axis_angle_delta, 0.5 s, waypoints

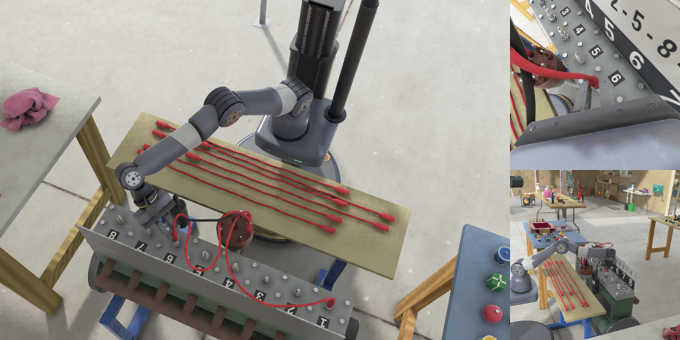R 685 -161 116, 23 61 -76, 94 -35 0, 17. Base. Camera 1100 217 1419, -47 -15 -87, -37 93 4

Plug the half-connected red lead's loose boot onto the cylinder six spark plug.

position: -0.1 0.0 -2.5; rotation: 0.64 0.72 -0.25 0.1; gripper: 0.0
base: 0.0 0.0 0.0
